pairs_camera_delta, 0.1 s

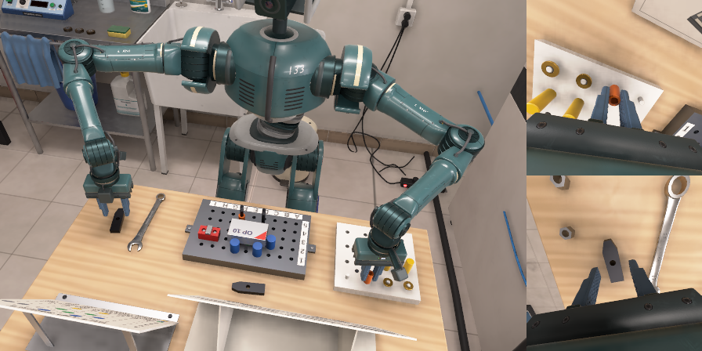R -405 98 1108, -5 73 68, 100 0 7, 47. L 262 246 993, -4 72 69, -100 -4 -3, 17. Base. Camera 874, 5 -73 -68

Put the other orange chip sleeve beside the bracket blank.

R: position x=+0 y=+0 z=+0 | L: position x=+0 y=-3 z=-3 grip=-17
